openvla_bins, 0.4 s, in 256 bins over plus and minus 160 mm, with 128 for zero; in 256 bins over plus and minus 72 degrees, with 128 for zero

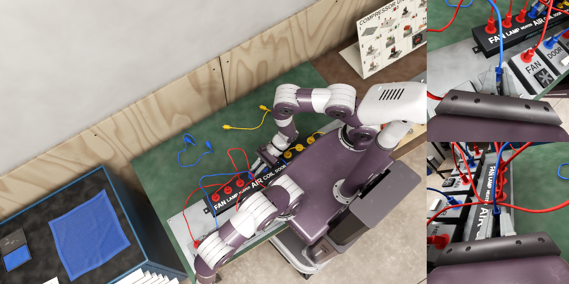R 169 131 1557, -59 74 33, -64 -67 37, 15. L 18 362 1474, 20 -46 86, 98 11 -17, 15. Base. Camera 1554, -12 -39 -91

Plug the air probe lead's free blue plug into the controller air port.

129 130 129 128 129 127 82 127 126 129 129 127 128 74 128 128 128
